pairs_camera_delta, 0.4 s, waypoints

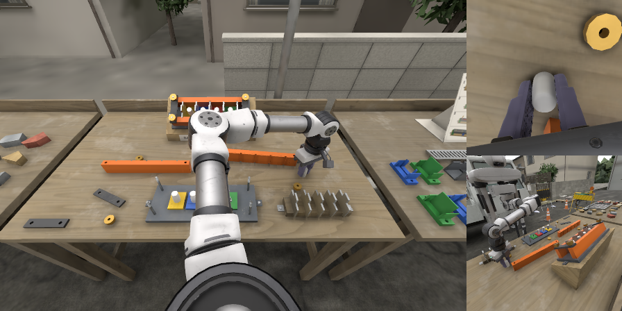R 277 63 716, 0 71 70, -91 29 -30, 23. Base. Head 0 45. Camera 573, 0 -71 -71

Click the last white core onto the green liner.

position x=-10 y=-15 z=-21 grip=-23 | base forward=+0 left=+0 turn_left=+0.0
